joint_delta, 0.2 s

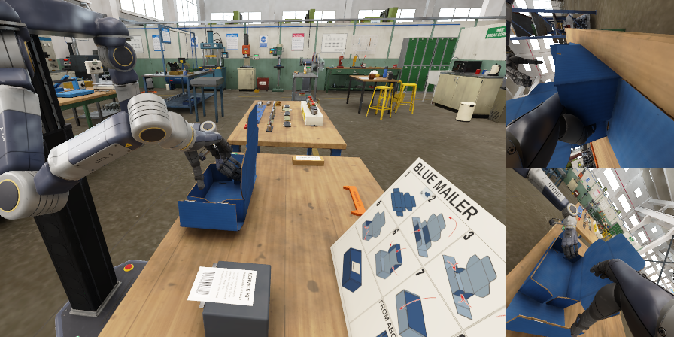R joints 45 37 -43 91 74 -87 -67, 505 -147 994, 24 24 -94, 17 94 28, 96, tips 15 -13 123, 21 106 124, 4 106 126, -13 107 122, -28 103 103. L joints 52 8 -49 84 63 -57 -137, 532 129 840, 80 -8 -60, 10 99 0, 0, tips 14 -43 122, 20 -56 126, 6 -53 127, -11 -51 121, -26 -52 109. Torso joints 639. Base. Camera 681 -725 1262, -11 91 -41, 99 11 0

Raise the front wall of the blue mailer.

R498501500499499501500500t500500500i500500500m500500500r500500500l500501499 L503494502493512508471500t494474486i499520491m499509495r501508495l501502499
